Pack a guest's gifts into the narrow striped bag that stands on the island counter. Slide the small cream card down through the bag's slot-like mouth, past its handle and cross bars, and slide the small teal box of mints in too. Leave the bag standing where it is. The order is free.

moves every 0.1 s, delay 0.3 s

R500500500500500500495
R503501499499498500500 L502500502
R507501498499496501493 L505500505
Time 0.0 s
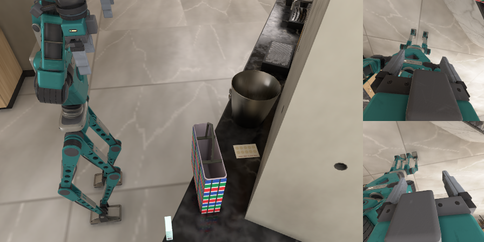C547 R440610407500600500514500401094e405591461 L440610486500600500513500401094e403591539

R515503497497492502500 L509500510
R524505495495488502496 L514500515e501500505
R529506494494485502500 L517500517e499499504
R531506494494483503495 L517500517e500499504
R532507493494483503500 L513500514e501500503
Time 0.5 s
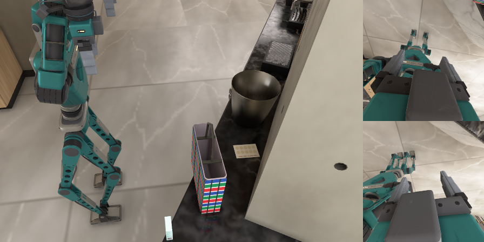C547 R444611406498600497523497403081e407591461 L442610489500600500513500401094e404591540

R533507493494483503496 L510500511e500500501
R533507494493483503500 L506500506
R533507494493483503495
R533507494494483503500e515505492
R533508494494483504496e515505490
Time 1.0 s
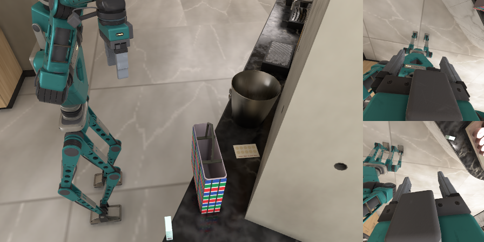C547 R464615402495598483555488418072e417593457 L450610496500600500513500401094e404591542

R533508494493483504500
R533508495493483503495
R533508497494483503500
R533508496494483503496
R533508496493483503500
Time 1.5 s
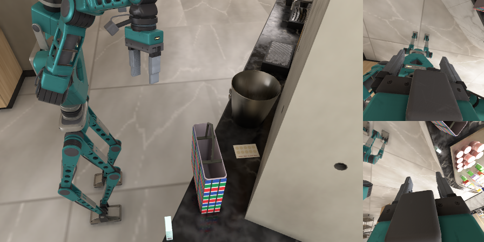C547 R480619400496595470578484439059e425596453 L450610496500600500513500401094e404591542

R533508497493483503495
R533508498493483504500
R532509499493483504496e516511490
R532510499494483503500e515512491
R532509499494483503496e517515495
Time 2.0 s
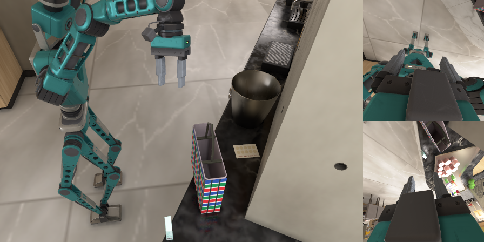C547 R500624398502590457595485473049e437603449 L450610497500600500513500401094e404591542

R531510500493484504500e518517497
R531511502492484504495e516517496
R531512502492483504500
R530512502493483504496
R529513503493484504500
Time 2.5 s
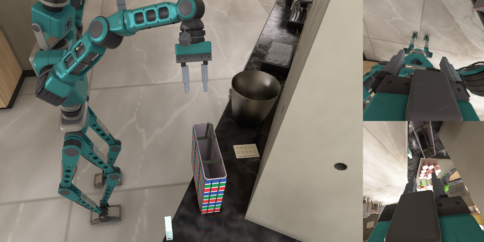C547 R516629398510585449599490502037e445610446 L450610496500600500513500401094e404591542

R529514503492484504500
R529514504492484504500
R528515504492484504500
R527516505492484504500
R526516505492484504500
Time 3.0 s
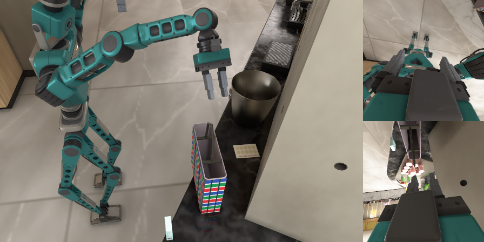C547 R534637400522578441593502536032e454622441 L450610497500600500513500401094e404591542

R525516505491484504500
R525517505491484504500
R524517506491484504500e503511507
R523517505492484504500
R521518507492484504500
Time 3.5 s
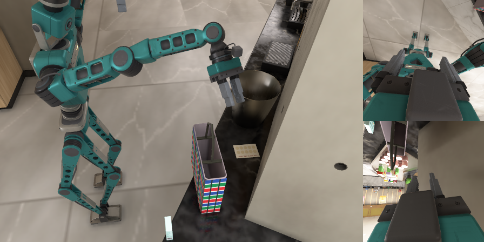C547 R548646403534570437577517561032e460633438 L450610496500600500513500401094e404591542

R520519506491484504500
R519519507491484503500
R518519508491485503500
R517521508490485504500
R516523507490484504500
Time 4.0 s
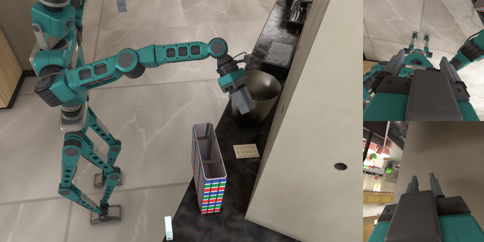C547 R559656406548562439554534577032e460636445 L450610497500600500513500401094e404591542

R514523509491484504500
R512523510490485504500
R512525510490485504500
R511527510490485504500
R509527510490485503500
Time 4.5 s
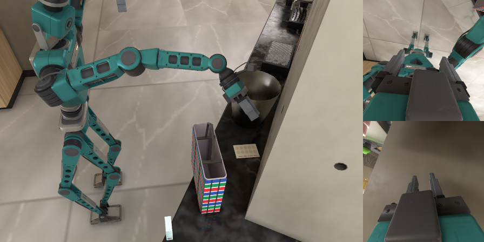C547 R567669411561555444527552581032e461640451 L450610497500600500513500401094e404591542

R507528511489485503500
R505528512489485503500
R503530512490486503500
R502530512490485503500
R501530511490485503500
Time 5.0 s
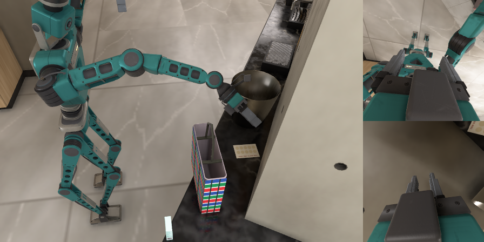C547 R572684417573549453501569572032e460645457 L450610496500600500513500401094e404591542

R499530511490485503500
R498530512490485503500
R496530511490484503500
R495530510491484503500
R494530510491485503500
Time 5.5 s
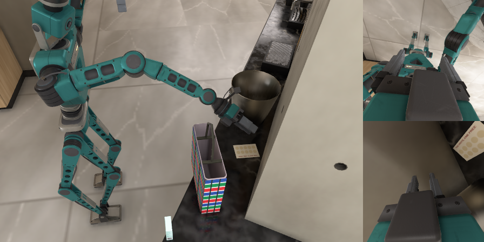C547 R572701423582545466478581555032e460650460 L450610496500600500513500401094e404591542

R493529510491485503500e501507498
R495529509492485503500e503512495
R499529506494488503500e503516492
R505528501496492503500e504524490
R511526496497496501500
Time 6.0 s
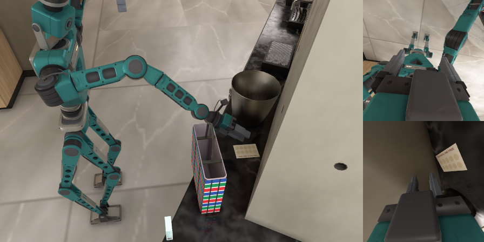C547 R569717429588545483461587531032e461654458 L450610497500600500514500401094e404591542

R512521495
R509514496
R505507498
R502503499
Re500503500
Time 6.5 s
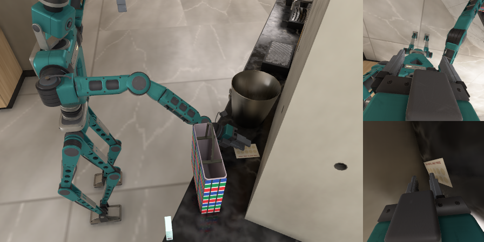C547 R573729428588547487457587523032e463668451 L450610496500600500513500401094e404591542

hold
hold
hold
R500501500
R501506500
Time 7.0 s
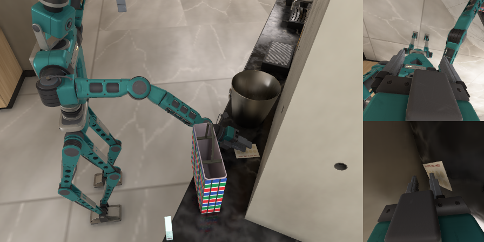C547 R574730427588546487457587523032e463669450 L450610496500600500513500401094e404591542

R501510500
R500510500
R500509501
R500508500
R499507501
R495506502
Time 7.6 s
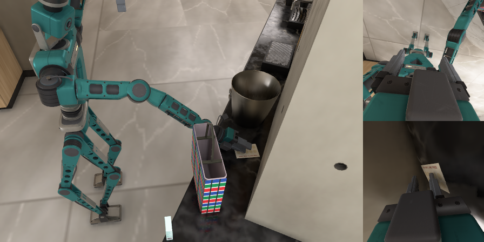C547 R574732427588546487458588523030e463673449 L449610497500600500513500401094e404591542

R489506505
R480506509501499502500
R473505512501497502500
R470506513501496502500
R468506514501494502500
